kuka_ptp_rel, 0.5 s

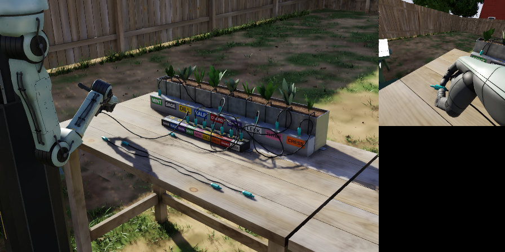R joints -105 0 123 27 -78 11, -185 423 69, -52 -8 -85, -32 94 11, 1, tips 22 40 128, 26 66 131, 8 54 76, -13 51 68. Torso joints 640. Base. Camera 1410 -623 760, -64 66 -38, 73 69 -3

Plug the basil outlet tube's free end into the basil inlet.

PTP_REL {A1 16.64, A2 4.38, A3 7.24, A4 15.92, A5 -6.95, A6 -19.47}
GRIP(0.0)
SET_thumb({thumb_x 0.7, thumb_y 10.1, thumb_z -7.0})
SET_index({index_x 1.7, index_y -9.2, index_z -7.1})
